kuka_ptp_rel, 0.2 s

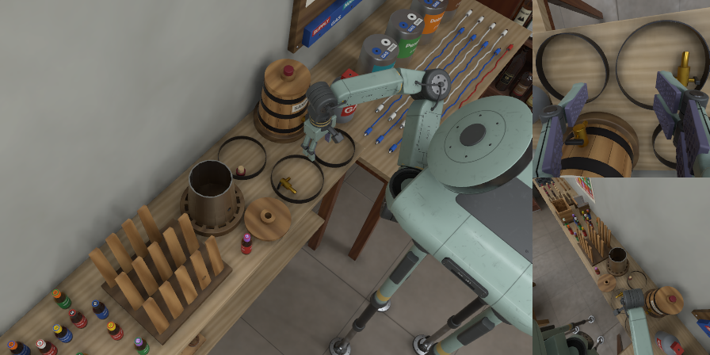R joints 62 118 -60 122 -50 104 -109, 535 37 136, -5 -11 -99, 3 99 -11, 72. Torso joints 612. Base. Camera 47 841 1496, 33 -38 -86, -69 -72 6

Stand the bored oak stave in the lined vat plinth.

PTP_REL {A1 -1.81, A2 0.50, A3 0.75, A4 -1.12, A5 0.92, A6 0.91, A7 13.62}
GRIP(31.7)
SET_torso({t1 -1.0})
